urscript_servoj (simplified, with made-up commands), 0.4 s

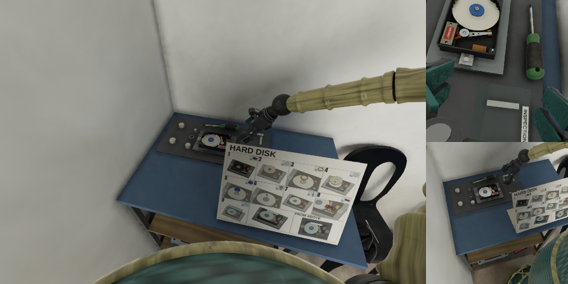R joints 118 51 37 104 126 26 -38, 777 -261 81, 28 49 -83, 87 -49 0, 112. Torso joints 672. Base. Head -8 46. Camera 130 -11 702, 69 -9 -72, -13 -99 0
servoj([2.0516, 0.8971, 0.6388, 1.8191, 2.1955, 0.4514, -0.6716])
rq_move(0)
set_torso([0.672])
set_base([0.000, 0.000, 0.0000])
set_head([-0.1342, 0.7995])

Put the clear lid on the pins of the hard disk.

servoj([1.9311, 0.9794, 0.7861, 1.7136, 2.2763, 0.6164, -0.9513])
